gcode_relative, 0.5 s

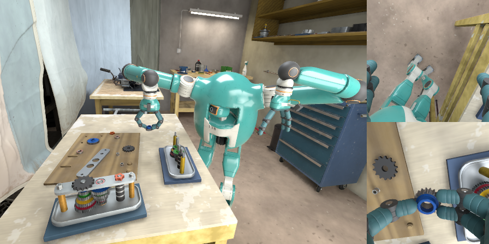R 417 -306 139, 1 -1 -100, -35 94 -1, 22, tips 0 -21 130, 12 18 130, -12 18 132. L 358 231 218, 0 1 -100, 69 -73 0, 126, tips 0 75 145, 12 -74 147, -12 -74 147. Base. Camera 1170 75 503, -90 -26 -36, -30 95 7

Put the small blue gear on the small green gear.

T1 G91 G1 X0.1 Y109.1 Z0.3 A0.0 B0.0 C0.0 S6.9
